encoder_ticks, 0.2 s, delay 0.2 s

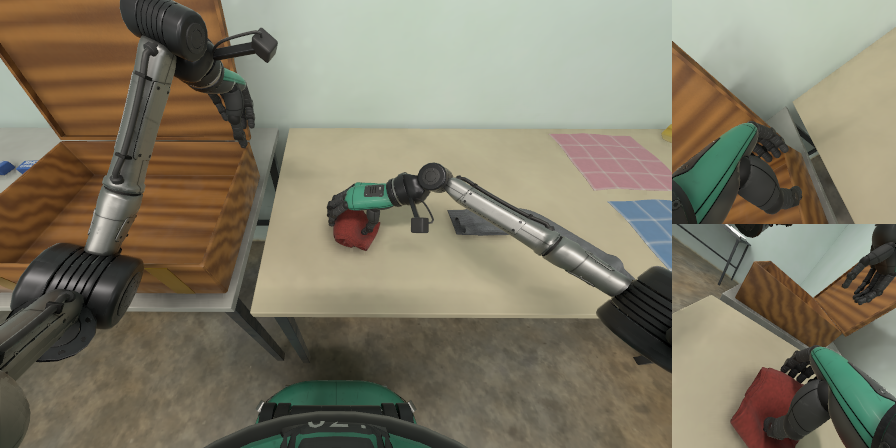R joints 50 39 -57 92 94 -51 -51, 493 -30 814, 4 27 -96, 18 95 27, 65, tips 15 6 124, 21 87 126, 4 86 125, -13 86 122, -28 84 109. L joints 53 21 -22 102 21 -103 27, 584 182 1005, 0 1 -100, -100 -6 0, 51, tips 15 -14 124, 21 -79 125, 4 -80 125, -12 -80 121, -27 -82 109. Torso joints 240. Base. Head 0 45. Camera 135 0 1284, 61 0 -79, 0 -100 0
2617,2496,1397,3099,3115,1473,1468,65,15,6,124,21,87,126,4,86,125,-13,86,122,-28,84,109,2656,2289,1801,3211,2291,873,2357,51,15,-14,124,21,-79,125,4,-80,125,-12,-80,121,-27,-82,109,240,0,0,2048,2049,2561

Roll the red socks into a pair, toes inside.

2615,2496,1398,3098,3117,1475,1465,51,15,13,124,21,79,126,4,77,125,-13,77,122,-28,73,109,2656,2289,1802,3211,2291,873,2357,51,15,-14,124,21,-80,125,4,-81,125,-13,-80,121,-27,-82,109,240,0,0,2048,2049,2560
